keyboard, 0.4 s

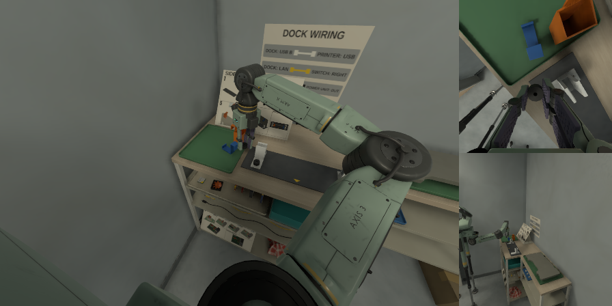R 58 386 473, 0 100 0, 86 0 51, 25. Base. Head 23 42. Camera 1346, 0 68 74, 100 0 0

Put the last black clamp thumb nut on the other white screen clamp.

> d91 r1 s38 q3 x11
